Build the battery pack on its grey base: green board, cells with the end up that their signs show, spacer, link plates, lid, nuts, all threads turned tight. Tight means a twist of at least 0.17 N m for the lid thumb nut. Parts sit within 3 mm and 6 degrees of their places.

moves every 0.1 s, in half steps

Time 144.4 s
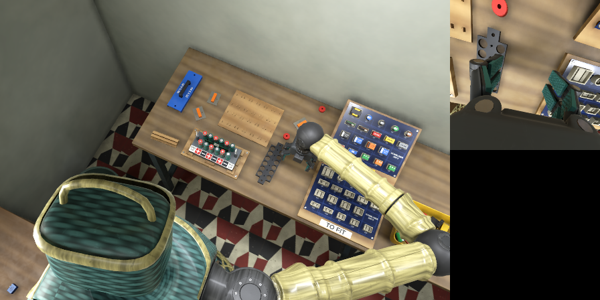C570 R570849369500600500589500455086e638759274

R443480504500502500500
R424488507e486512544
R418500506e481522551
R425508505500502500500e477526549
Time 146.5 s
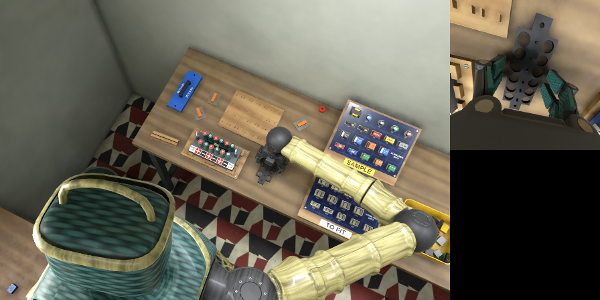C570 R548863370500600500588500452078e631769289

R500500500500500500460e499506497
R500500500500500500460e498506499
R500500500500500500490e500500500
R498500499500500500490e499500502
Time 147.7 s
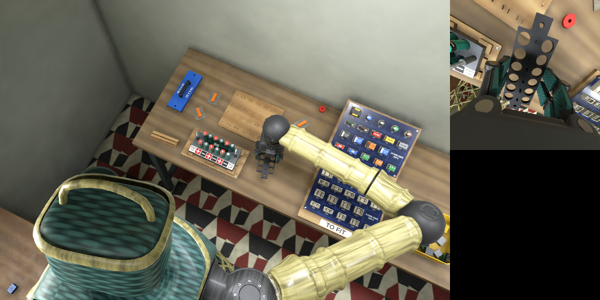C570 R543843372500600500598500481062e631760294

R454454514500464500500e486484540
R449460514500464500500e481486546
R443468518500464500500e476490553
R442472520500464500500e472488555
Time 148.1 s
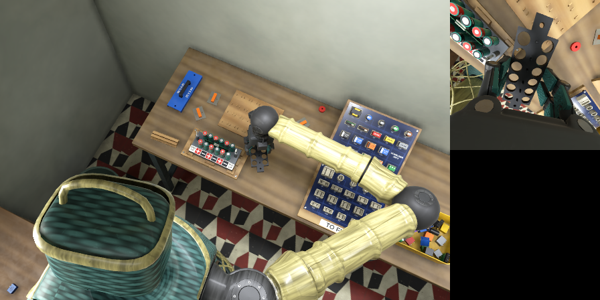C570 R532833375500600501599500512062e627757304

R442478520500464500500e470492555
R441484519500464500500e468496554
R441488519500464500500e467498553
R441490519500464500500
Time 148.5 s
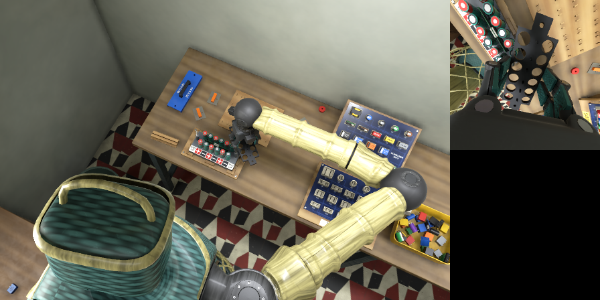C570 R521829379500600500594500535062e620756316

R441496517500464500500
R443500518500464500500
R448502518500464500500
R453502516502464501500e468506536
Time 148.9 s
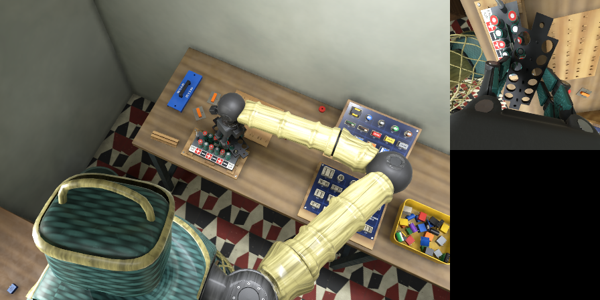C570 R507829383501600500579500562062e612754327

R458506514502464501500
R464508510499464502500
R470508508499464502500
R477510507500464500500
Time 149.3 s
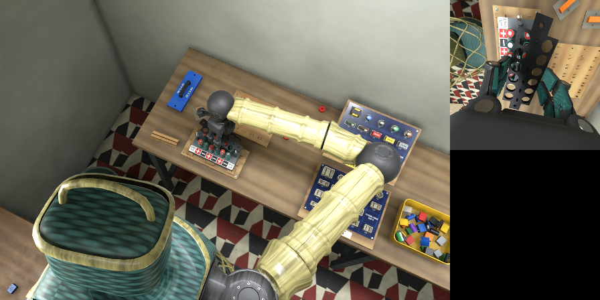C570 R500830385500600500562500579062e607755333

R487510505500470500500
R492506503502478501500e493502506
R497502501502486501500
hold
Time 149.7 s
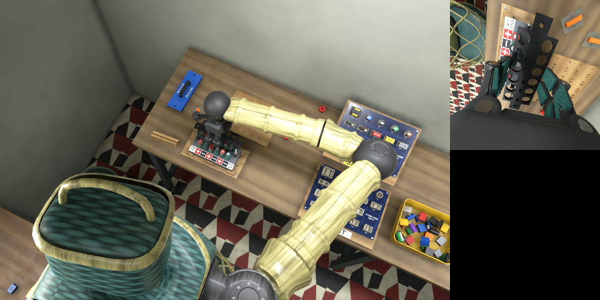C570 R497832386500600501543499590062e605755335

hold
R498500499
hold
R497502492498500499500
R491508481
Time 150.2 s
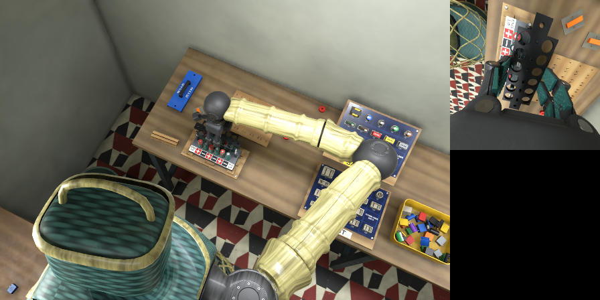C570 R497832386499600501543500590062e605755335

R490512478
R493512486
R496510494498500499500
R499512497e496514500
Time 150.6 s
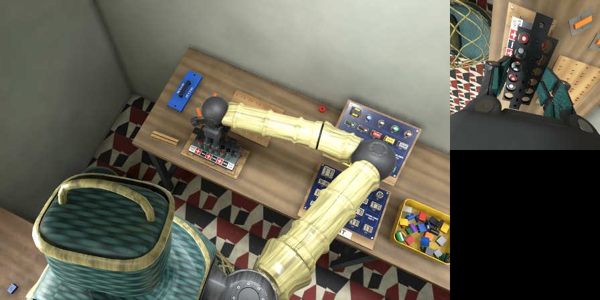C570 R496835383500600500543500590062e604756335

R500520500
R500530500
R500530500
R500524500
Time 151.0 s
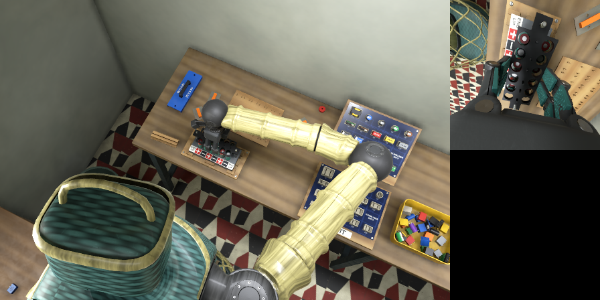C570 R496840383500600499543500590062e604760335

R500522500
R498522499
R498518499
R500508500
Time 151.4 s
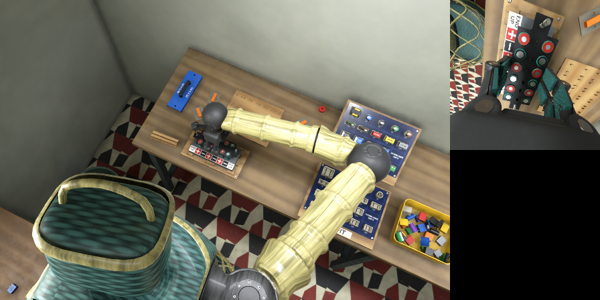C570 R496844383500600500543500590062e603762335

hold
hold
R501504498500500500510
hold
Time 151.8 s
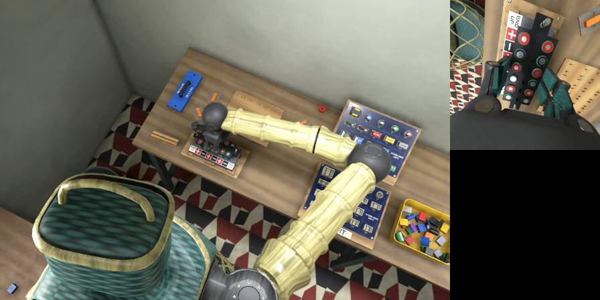C570 R496845383500600500543500590062e603762334

R500504500
hold
R498486499500502500500
R497466501500506500500e502490501
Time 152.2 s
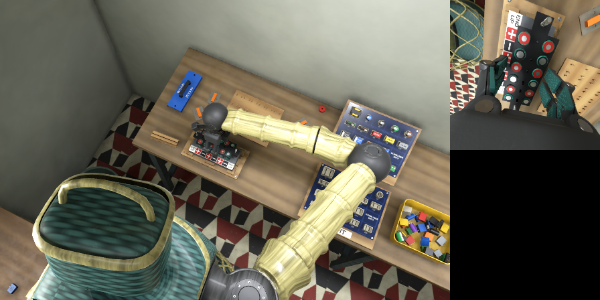C570 R496844382500600500544500590072e603761334

R495450511500514500500e497484507
R486446526500526500500e488482516
R475454550500536500462e470486530
R465476570501538498500e454496542
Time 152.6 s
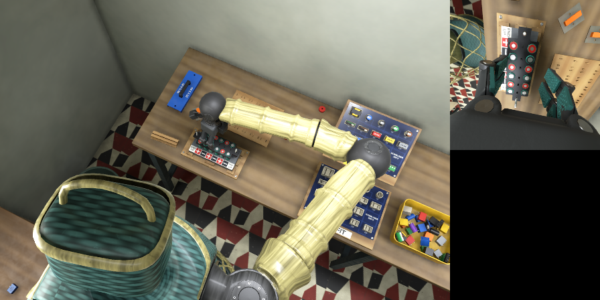C570 R493834388500600500559500581071e601758338

R457502584501538498500e440510549
R453522591500536500500e434526547
R454536593500538500500
R454550589502538501500
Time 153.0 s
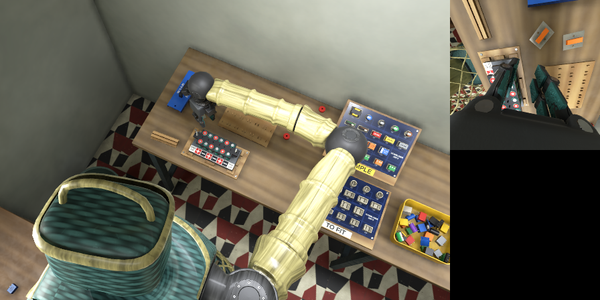C570 R484837407500600499579500561034e587762348

R459558578503536499500
R468560564503536499500
R479552545503532499500
R490538522504524502500
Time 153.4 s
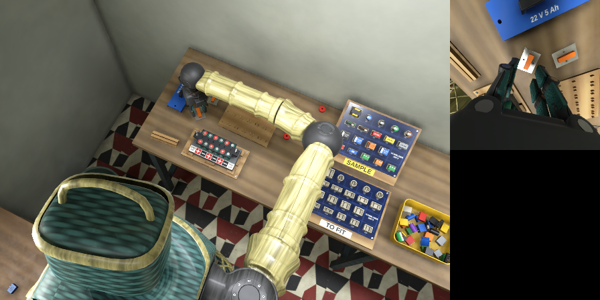C570 R476849421501600498593500538034e573769354

R497522507504514502500
hold
R498502499
hold
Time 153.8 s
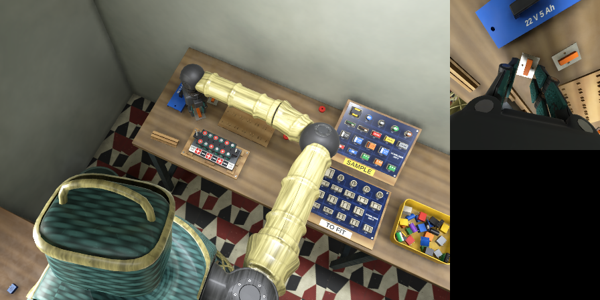C570 R476852422500600500595500532034e573771354

R500500500500502500500
hold
R500500500500500500500
R502508501
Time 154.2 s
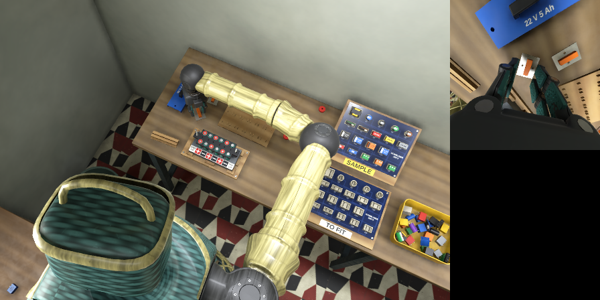C570 R476852422500600500595500531034e573771354

R505522503e498516495
R509530504500500500494e499520493
R507530503e498518495
R504528502
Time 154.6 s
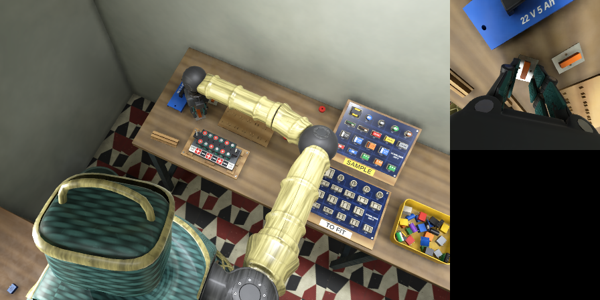C570 R478857423500600500595500531028e572775353

R500526500
R500518500
R500510500
R500502500
